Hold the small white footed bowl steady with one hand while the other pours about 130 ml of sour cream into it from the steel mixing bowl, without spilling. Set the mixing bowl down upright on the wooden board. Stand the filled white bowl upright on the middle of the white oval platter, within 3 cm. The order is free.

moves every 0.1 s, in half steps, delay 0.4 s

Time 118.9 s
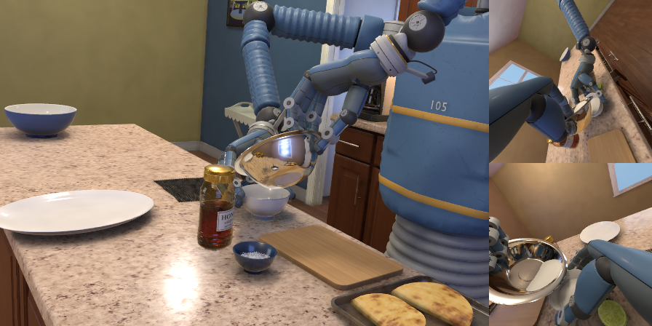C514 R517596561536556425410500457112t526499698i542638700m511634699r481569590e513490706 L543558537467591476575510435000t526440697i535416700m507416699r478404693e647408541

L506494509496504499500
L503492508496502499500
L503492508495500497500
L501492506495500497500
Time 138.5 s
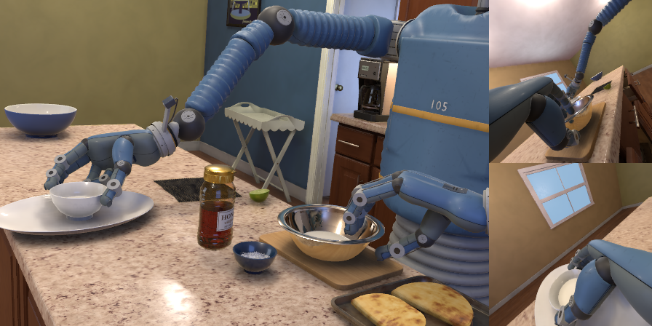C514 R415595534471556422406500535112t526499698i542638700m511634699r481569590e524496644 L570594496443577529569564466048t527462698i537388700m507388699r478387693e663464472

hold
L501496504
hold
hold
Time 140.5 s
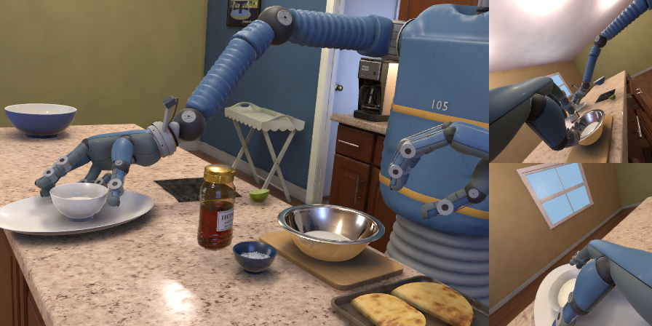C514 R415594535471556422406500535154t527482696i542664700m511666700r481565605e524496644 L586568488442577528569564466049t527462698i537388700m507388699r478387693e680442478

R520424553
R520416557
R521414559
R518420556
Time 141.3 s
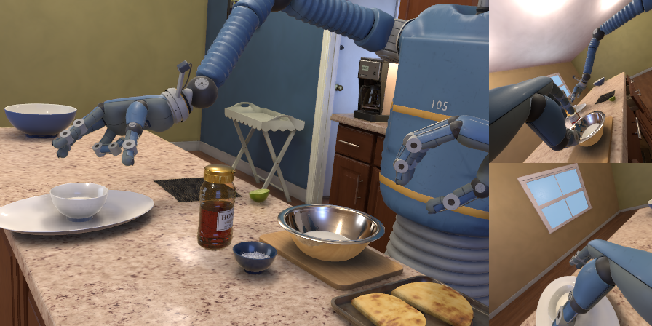C514 R420573549470555423407499536154t527483697i542664700m511666700r481565607e521472658 L588566487443577529569564466049t527462698i537388700m507388699r478387693e682439479

L502496502
hold
hold
hold
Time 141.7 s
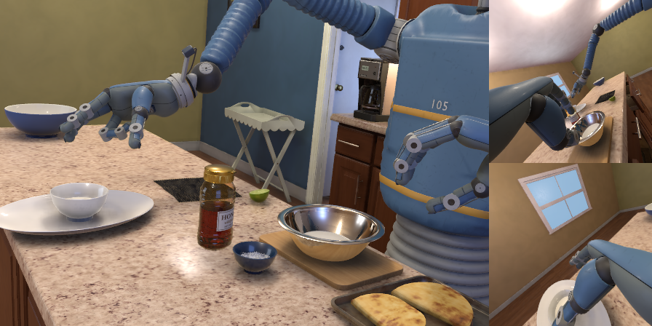C514 R422566554470556423407500535154t527483697i542664700m511666700r481565607e522464665 L588566487443577529569564466049t527462698i537388700m507388699r478387693e682440479

L501496504
hold
R501498506
hold
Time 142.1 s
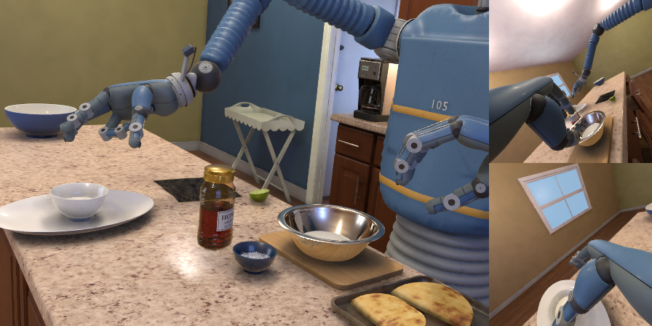C514 R422566554471556422406500535154t527483697i542664700m511666700r481565607e522463665 L588566487443577529569564466049t527462698i537388700m507388699r478387693e682439479

hold
hold
hold
R495510497500494500500 L491508508
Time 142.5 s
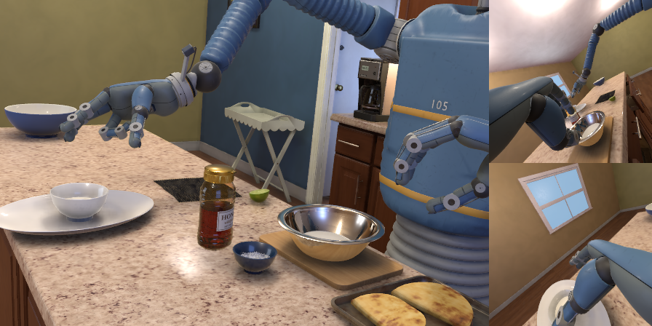C514 R422566554471556422406500535154t527483697i542664700m511666700r481565607e522463665 L588566487443577529569564466049t527462698i537388700m507388699r478387693e682439479

R490524488500488500500 L480524514
R482548477500480500500 L463546521
R474564468498474500500 L450560527
R473574462498472500500 L448566527
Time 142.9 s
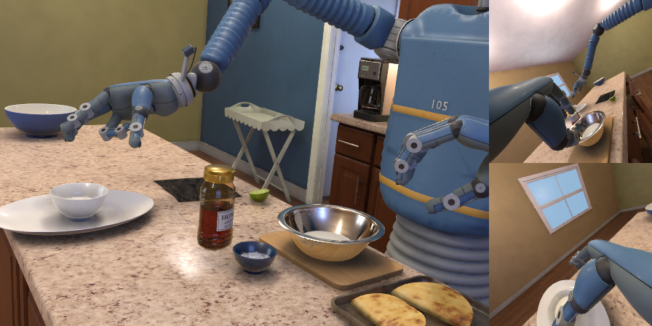C514 R422566554471556422406500535154t527483697i542664700m511666700r481565607e522463665 L588566487443577529569564466049t527462698i537388700m507388699r478387693e682439479

R473574462498474500500 L454564524
R482566465498480502500 L465552522e462560480
R487556470498488502500 L476540516
R493548473498494502500 L488522510
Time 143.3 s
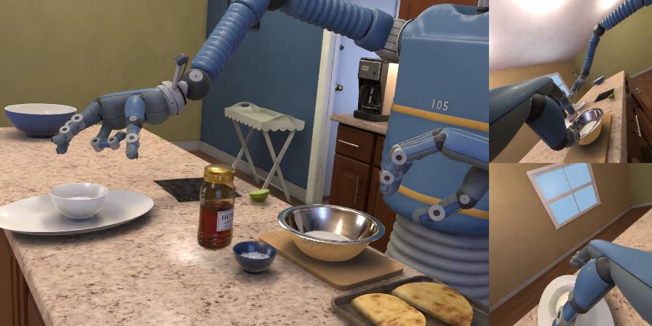C514 R420574549481556420403500524154t527483697i542664700m511666700r481565607e519472666 L582573490443577529569564466049t527462698i537388700m507388699r478387693e677445477

R497542472
R497538472
R497534474
R498530476
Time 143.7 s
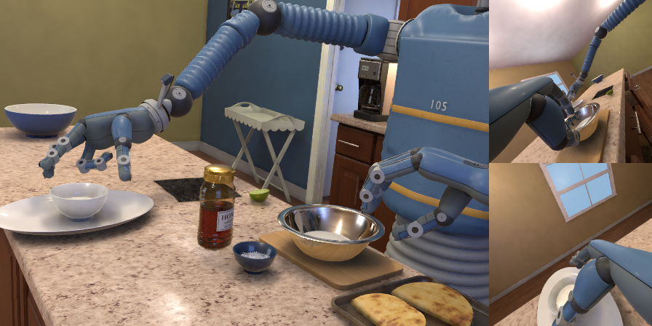C514 R417585542491557418401501511154t527483697i542664700m511666700r481565607e516490666 L575583493443577529569564466049t527462698i537388700m507388699r478387693e671453474

R500526480 L501496504
R502518487
hold
hold
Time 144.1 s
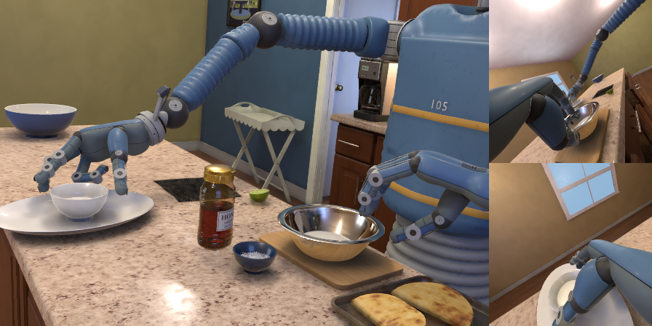C514 R416592537492556418401501511154t527483697i542664700m511666700r481565607e517499662 L575584493443577529569564466049t527462698i537388700m507388699r478387693e670455474

hold
hold
hold
Rt500511501i500493500m500492500 L497506505
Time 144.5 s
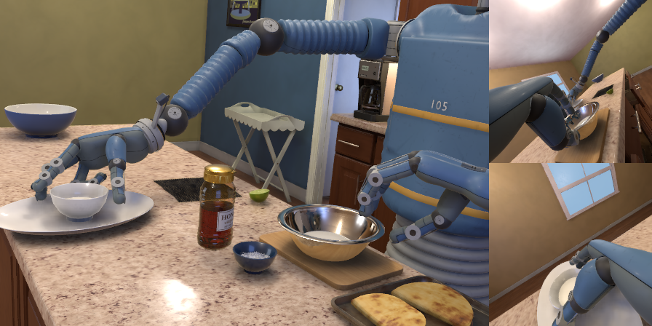C514 R415595534491556418401500511154t527483697i542664700m511666700r481565607e518504658 L575584493443577529569564466049t527462698i537388700m507388699r478387693e670455474

Rt500515501i500490500m500488500 L491516508
Ri500490500m500488500 L484528511
Rt500500501i500490499m500488500 L482532513
Rt499491500i500489500m500488500 L480534514
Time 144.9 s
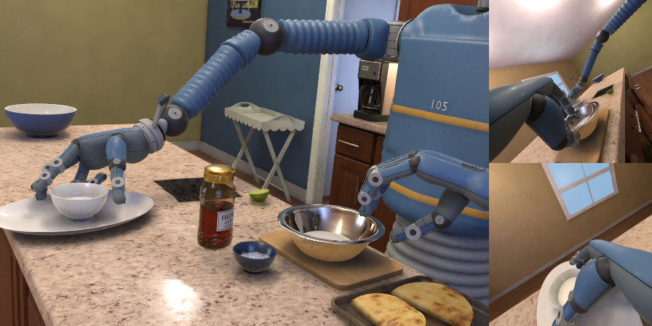C514 R415595534491556418401500511154t527484697i542664700m511666700r481565607e518504658 L575583493443577529569564466049t527462698i537388700m507388699r478387693e670455474

Ri500502500m500488500 L482530513
Rm500488500 L484528511
Rt500501500i500499500m500501500 L486522511
Rt500507502i500492500m500502500r500500498 L491514508
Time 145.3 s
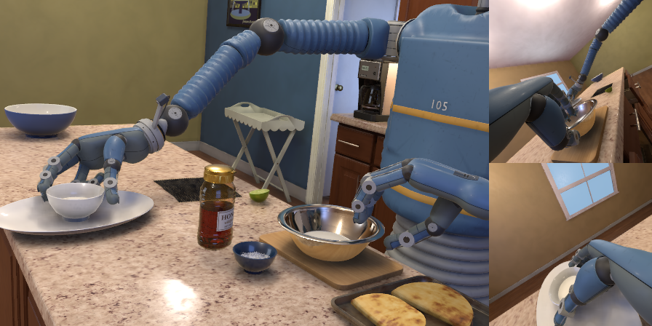C514 R415595534490556418401500512128t527496700i542649700m511650700r481565607e518504658 L572588495443577529569564466049t527462698i537388700m507388699r478387693e667458473

Rt500510503i500491500m500501500r500500495
Rt500511502i500494500m500497500
Rr500500495
Ri500496500m500498500r500500495
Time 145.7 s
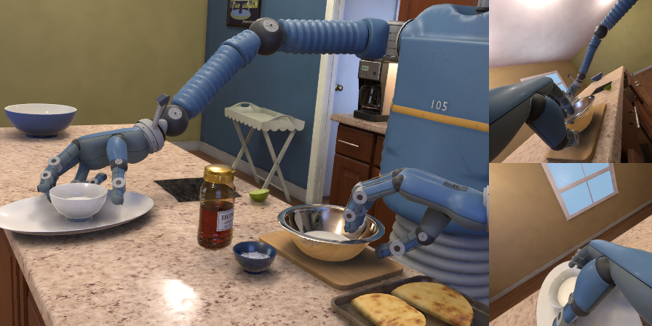C514 R415595534490556418401500512131t526488698i542649700m511641700r481565607e518504658 L569593496443577529569564466049t527462698i537388700m507388699r478387693e664463472

Rt501503500i500495500m500498500
Rm500498499r500501496 Lt500496500i500506500m500505500r500504500
Rt501504500i499495500m500498499r500501496
Rt501505500i499495500m500498500r500501496 Lt500496500i500506500r500504500
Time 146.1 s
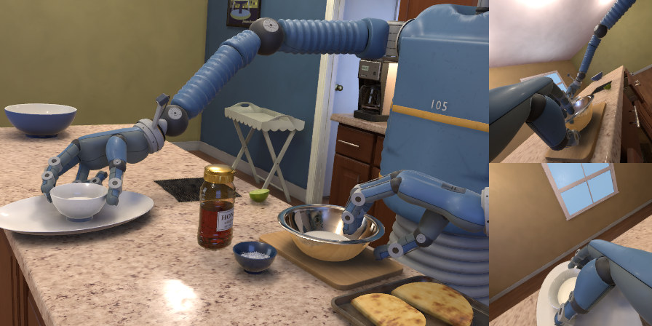C514 R415595534491556418401500511117t526498700i542643700m511639700r481565600e518504658 L569594496443577529569564466049t527462698i537388700m507388699r478387693e663464472

Rm500498500r500501496 Lt500496500i500506500m500505500r500504500
Rt501506500i500494500m500498500r500501497 Li500506500r500504501
Ri500493500m500497500r500502498 Lt499496500i500506499m500505500r500504500
Rt502507501r500502498 Lt499496500i500506499m500505500r500505500
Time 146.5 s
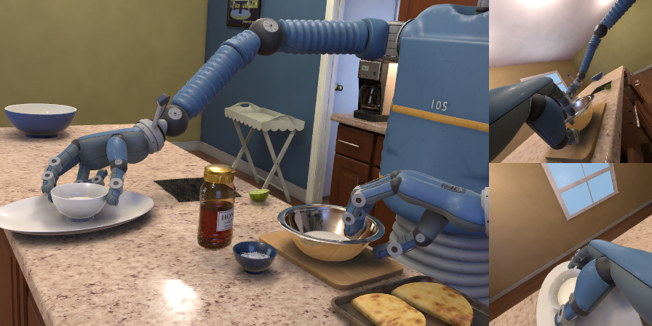C514 R415595534490556418401500511115t526498699i542642700m511637699r481566595e518504658 L569594496443577529569564466040t527459698i537394700m507392699r478390693e663464472

Rt502508501i500492500m500497500 Lt500496500i500505500m500505500r500505500
Rt502509501r500501499 Lt500496500m500505500r500505500
Lt500496500i500504500m500505500r500505500
Lt500496500i500505500m500505500r500505500
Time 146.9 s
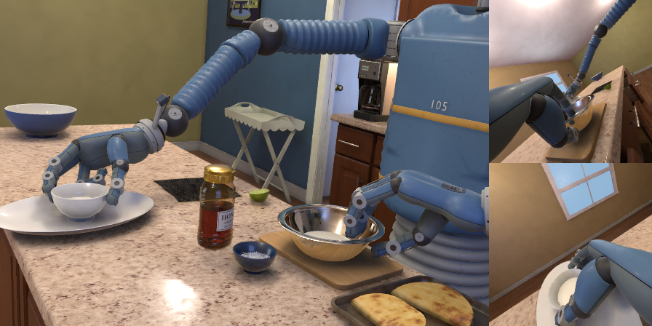C514 R415595534490556418401500511113t526499698i542641700m511635699r481568591e518504658 L569594496443577529569564466030t526455698i537401700m507397699r478395694e663464472

Lt500496500i500505500m500505500r500505500
Lt500496500i500505500m500505500r500499500
Lt500496500i500505500m500505500r500498500
Lt499500500i500505500m500505500
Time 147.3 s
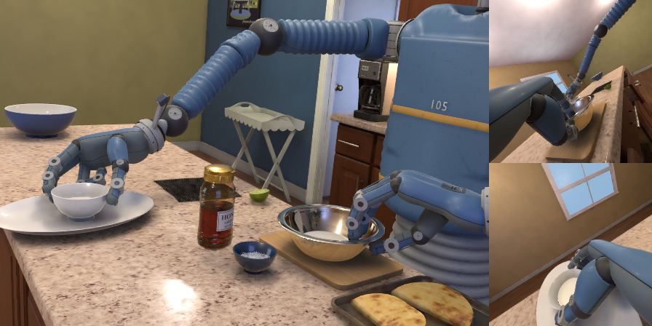C514 R415595534490556418401500511113t526499698i542641699m511635699r481569590e518504658 L569594496443577529569564466019t527450698i537406700m507404699r478402694e663464472

Lt500501500i500505500m500505500
Lm500505500
Lt501488497i500506498m500502499r500502499
Lt502476493i499511495m501504497r500503499
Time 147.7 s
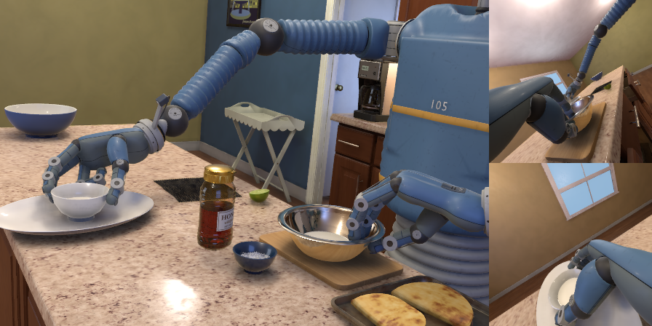C514 R415595534491556418401500511113t526499698i542641699m511635699r481569590e518504658 L569594496443577529569564466008t527446698i537412700m507410699r478402694e663464472

Lt500499500i500501500m500501500r500507500
Lt501490497i500508497m500504499r500502500
Lt502479493i499515494m500507498r501503499
Lt503471489i499518492m501507496r501504498
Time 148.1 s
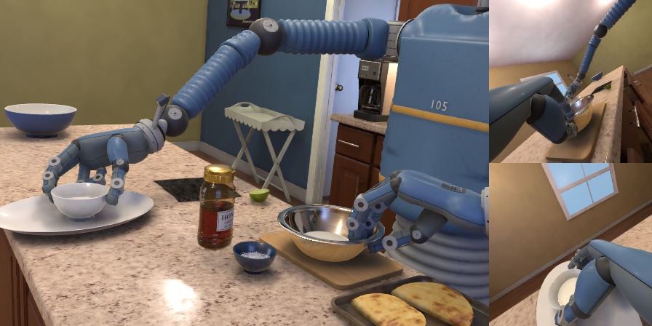C514 R415595534491556418401500511113t526499698i542641699m511635699r481569590e518504658 L569594496443577529569564466001t527443697i537417699m507415699r478402693e663464472

Li499517493m501506497r500504499
Lt503472490i499518493m501507497r500503499
hold
Lr500503499
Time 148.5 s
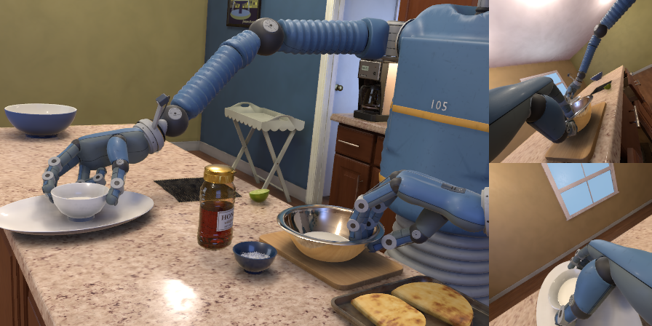C514 R415595534491556418401500511113t526499698i542641699m511635699r481569590e518504658 L569594496443577529569564466000t527442697i537418699m507417699r478405693e663464472

hold
hold
L503480504501500504500
L503460504503500506500
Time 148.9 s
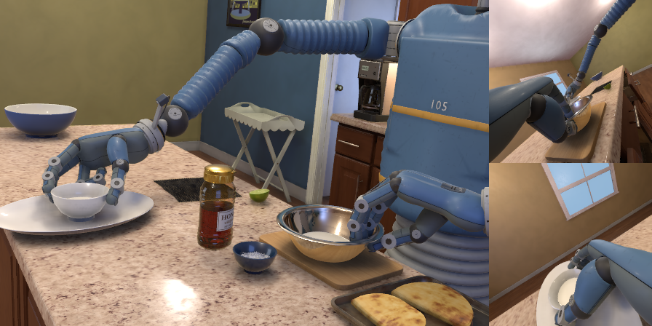C514 R415595534491556418401500511113t526499698i542641699m511635699r481569590e518504658 L569594496443577529569564466000t527442697i536418700m507418699r478406693e663464472

L502438502504500509500
L502424502506500511500
Rt503509501 L502426502506500511500
L505440503506500509500
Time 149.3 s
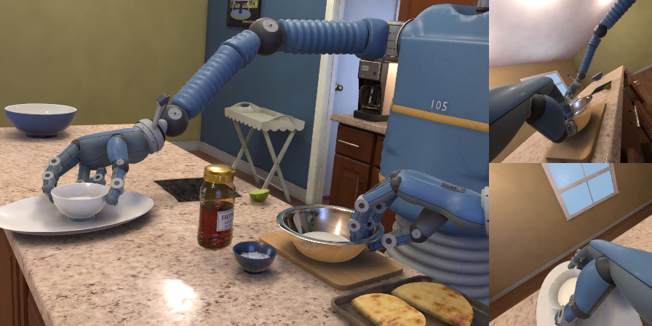C514 R415595534491556418401500511113t526499698i542641699m511635699r481569590e518504658 L569593496442576529568564466000t527442697i536418700m508418698r478406693e663464472

L503462504
L500480502
hold
hold
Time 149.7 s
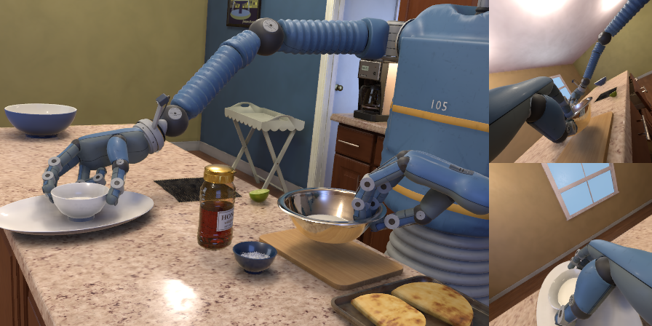C514 R415595534491556418401500511113t526499698i542641699m511635699r481569590e518504658 L569582496439573531565569468000t527442697i536417700m508418699r478407693e668459473

hold
L503494504501500504500
hold
hold
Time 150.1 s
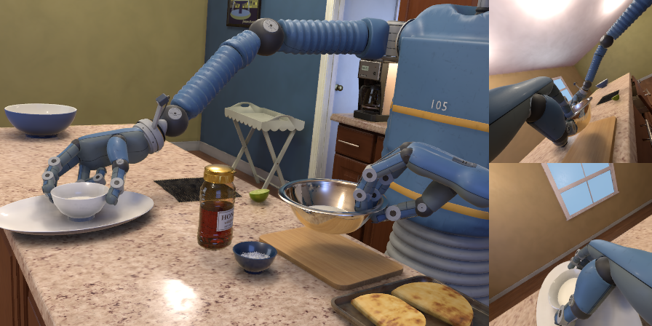C514 R415595534491556418401500511112t527499698i542641699m511635699r481569590e518504658 L569579496438571531564570468000t527442697i536417700m508418699r478407693e669457473

hold
L492482503
L483466505498500500500t502472490i500520492e488488510
L467442506496502501500e485468521
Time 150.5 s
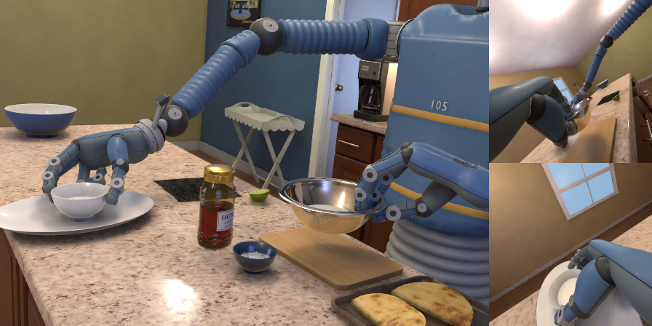C514 R415595534491556418401500511112t527499698i542641699m511635699r481569590e518504658 L569579496437571532563571469000t527442697i536417700m508418699r478407693e670457473

L457426510494502499500e485454529
Rt500509501m500497499 L447410509494502499500e480444536
L441402510494500499500e479438542
L435398510494500501500e475440545
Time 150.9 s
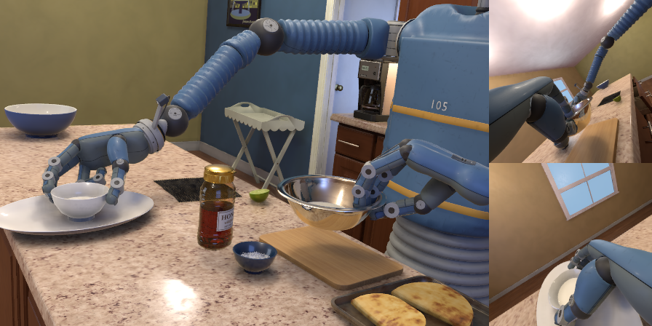C514 R415595534491556418401500511112t527499698i542641699m511635699r481569590e518504658 L568577496437571531563571468000t527442697i537417700m508418699r478407693e670456473

L431398510492498501500e474444547
L421404510492498501500e466454547
L407414512492496501500e455464544
L389430516492494503500e438482541
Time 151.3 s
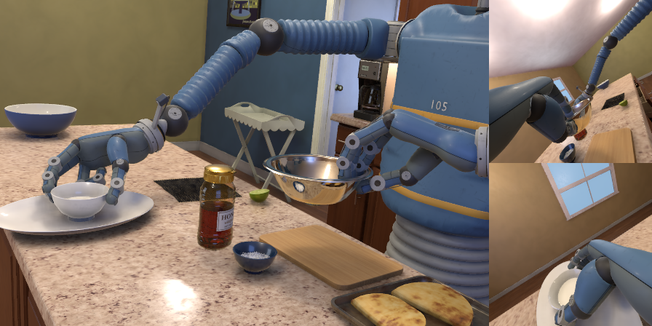C514 R415595534491556418401500511112t526499698i542641699m511634699r481569590e518504658 L559563497438573530564568465000t528442697i538418700m508418699r478406693e669446479

L377448516491492504500e426496540
L367466517489490504500e415512537
L363476518489488504500e411522534
L361482518489486504500e409530534
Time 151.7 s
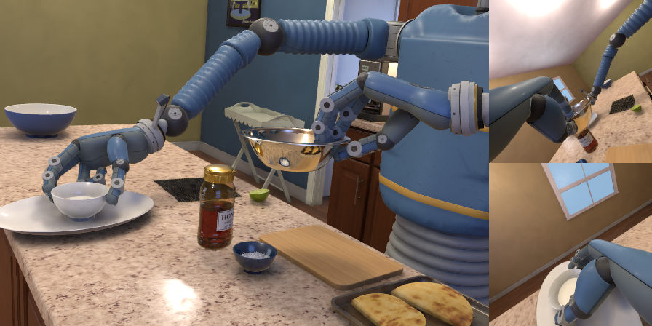C514 R415595534491556418401500511112t526499698i542641699m511634699r481569590e518504658 L545549498439575526565566463000t528442697i538418700m508418699r478406693e665435488

L363484518491486506500e407534535
L363484518489486506500e405540539
L363488518489486506500e404544541
L363494518485488507500e402550544
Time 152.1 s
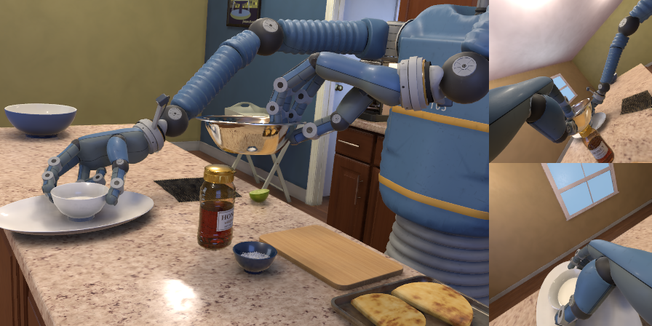C514 R415595534490556418401500512112t526499698i542641699m511634699r481569590e518504658 L523544500438576519567564462000t528442697i538418700m508418699r478406693e654433496

L365504520483488505500e401556548
L370512521479488506500e401562550
R504494501 L376522522476488504500e402568554
L384530522474488505500e404574556
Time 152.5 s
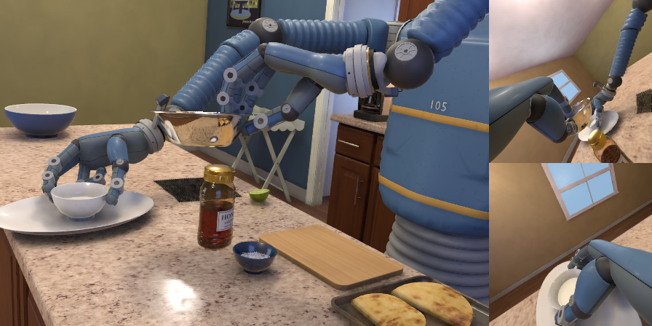C514 R415595534490556418401500512112t526499698i542641699m511634699r481569590e518504658 L500543503437577511570562463000t528442697i538418700m508418699r478406693e641436503

L390536521472488505500
L394542521470490505500
L398546522470490505500
L400548522470490505500
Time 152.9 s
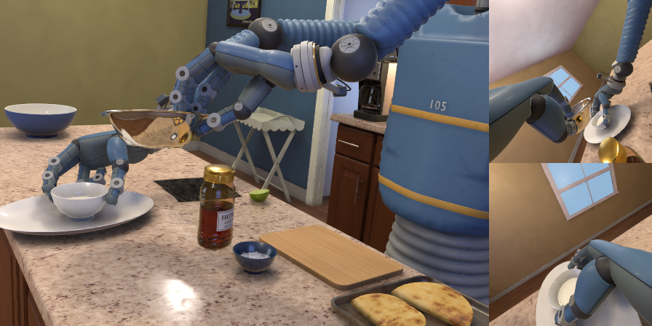C514 R415595534490556418401500512112t526499698i542641699m511634699r481569590e518504658 L478545505437578499572557460000t528442697i538418700m508418699r478406693e626442512

L402548521470490503500
L410544522472492503500
L422538520474494505500
L442528516479494506500
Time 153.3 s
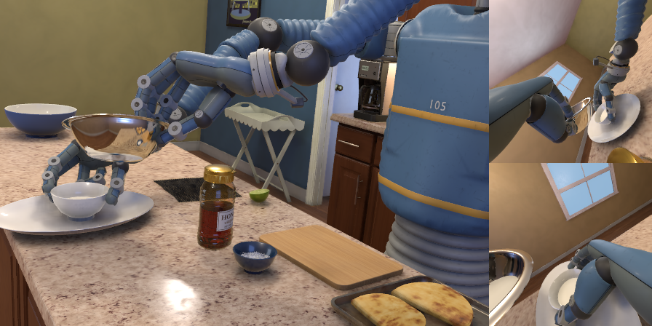C514 R415595535490556418401500512112t526499698i542641699m511634699r481569590e518503658 L460553508438577484574550455000t527442697i538418700m508418699r478406693e613452523

L461520509485496505500
L479510506
L494504501495498505500
hold
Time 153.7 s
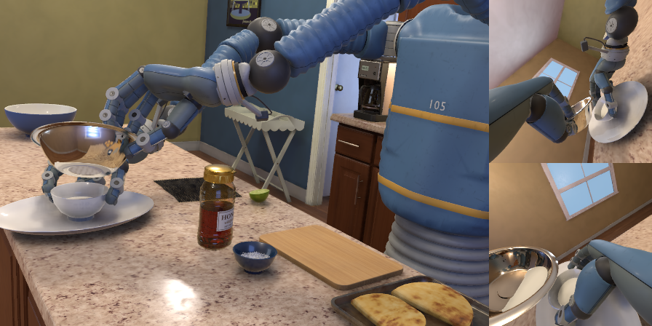C514 R415595535490556418401500512112t526499698i542641699m511634699r481569590e518503658 L445560511440574471576543451000t527442697i538418700m508418699r478406693e602465533

hold
hold
hold
L508498509496500503500t501472490i497520491m500505498
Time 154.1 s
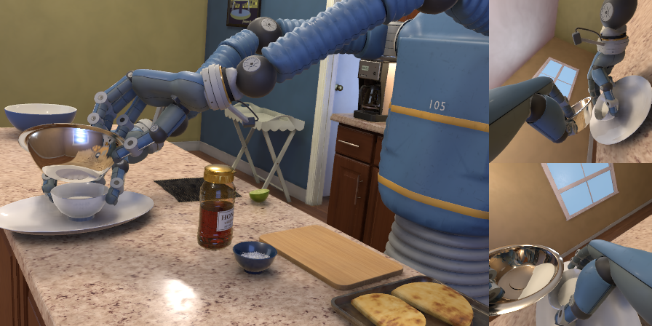C514 R415595534490556418401500512112t526499698i542641699m511634699r481569590e518503658 L440563512440572466577541451000t527442697i538418700m508418699r478406693e599472538

L508500511491498506500
L507502515485494509500e482530534
L505502517479492510500e479530544
L505502519475490508500e478530551
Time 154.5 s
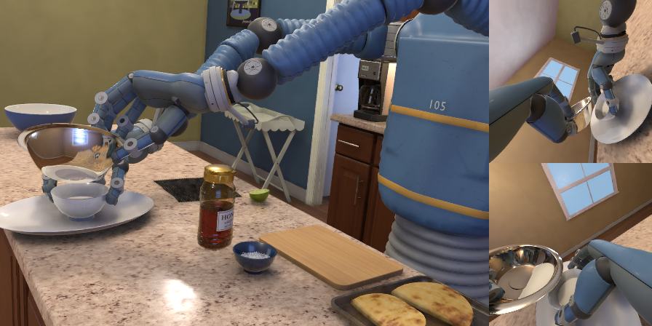C514 R415595534491556418401500511112t526499698i542641699m511634699r481569590e518503658 L440563511439571465577541451000t527442697i538418700m508418699r478406693e598472538

L505500519472492505500e479530552
L505496519474492503500e480530548
L503494520474494501500e485530539
L503492518478494500500e488530524
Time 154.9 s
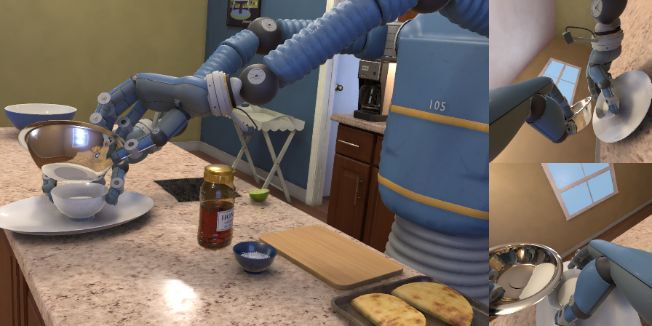C514 R415595534491556418401500511112t526499698i542641699m511634699r481569590e518503658 L440564513438566458576540450000t526442697i535419700m507418699r478406693e597471544

L503490518479496498500e487530519
L504490513483498497500e491528506
L502490514487500498500e493528497
L504490509489500498500e494528489
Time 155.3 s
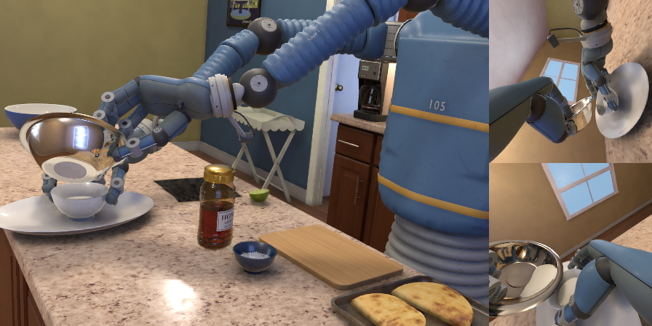C514 R415595534491556418401500511112t526499698i542641699m511634699r481569590e518503658 L440563515439558447578534447000t526442697i535419699m507417699r478405693e595471553

L504492509490500500500e493530485
Rt502509501i498493500 L503490508490500500500e494530487
L504490509492500499500e493530485
L504490509492500499500e493530485
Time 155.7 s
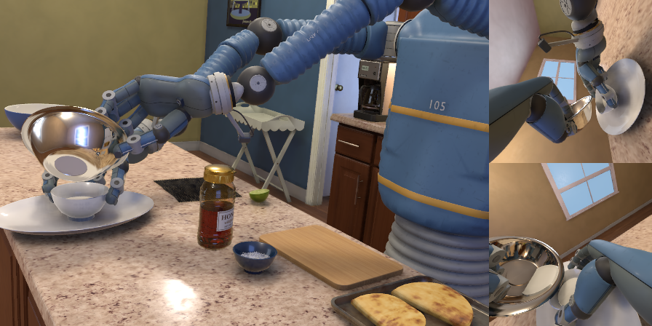C514 R415595534491556418401500511112t526499698i542641699m511634699r481569590e518503658 L439562517441554440579527446000t526442697i535419699m507417699r478405694e595470558

L504492509492498499500e494532487
Le490534492
L503494504498500500500
L504494501
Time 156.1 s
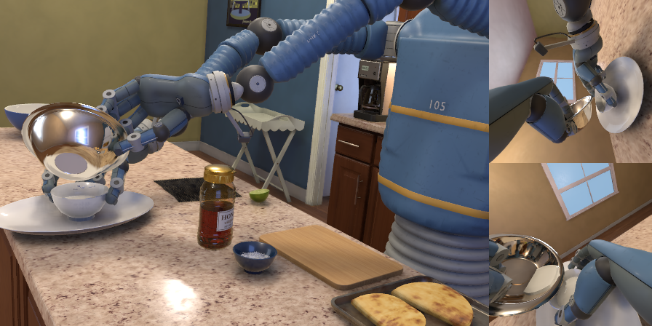C514 R415595534491556418401500511112t527499698i541641699m511634699r481569590e518503658 L439562518441551437580523444000t526442697i535419699m507417699r478405694e595469558

hold
hold
hold
hold
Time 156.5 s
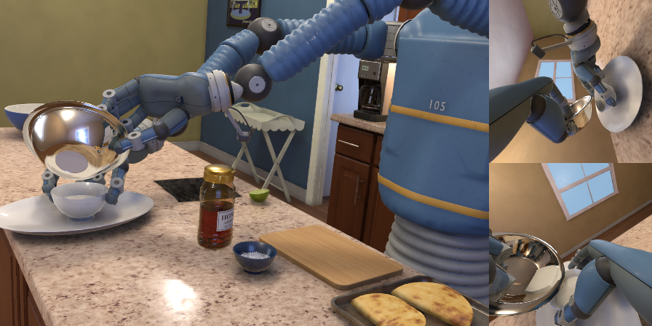C514 R415595534491556418401500511112t527499698i541641699m511634699r481569590e518503658 L439561518442550435580521444000t526442697i535419699m507417699r478405694e595469558

hold
hold
hold
hold
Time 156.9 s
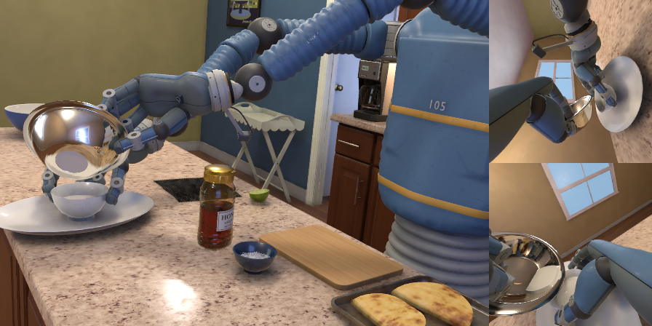C514 R415595534490556418401500511112t527499698i541641699m511634699r481569590e518503658 L439561518442550436580521444000t526442697i535419699m507417699r478405694e595469557

hold
hold
Li501518492m500506496
Rt500509501i500493500
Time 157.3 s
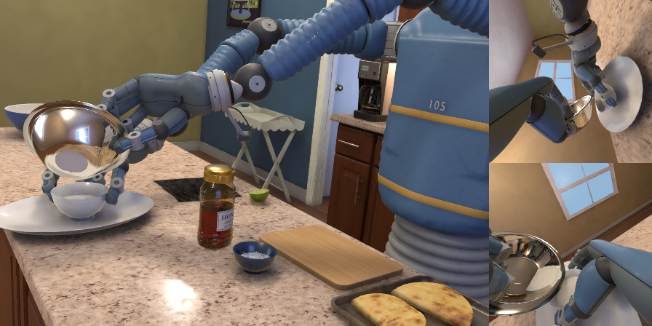C514 R415595534491556418401500511112t527499698i541641699m511634699r481569590e518503658 L439561518442550436580521444000t526442697i535419699m507417699r478405694e595469557

hold
hold
hold
hold
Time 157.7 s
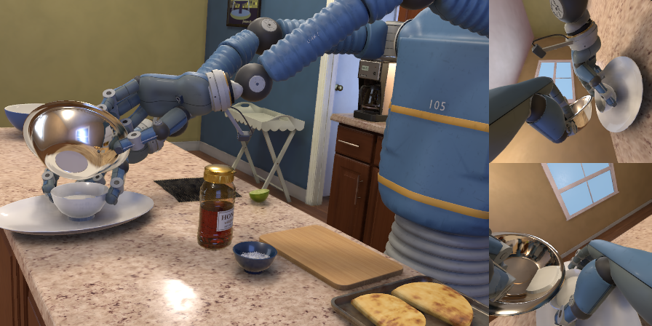C514 R415595534490556418401500511112t527499698i541641699m511634699r481569590e518503658 L439561518442550436580521444000t526442697i536419699m507417699r478405694e595469557

hold
hold
hold
hold
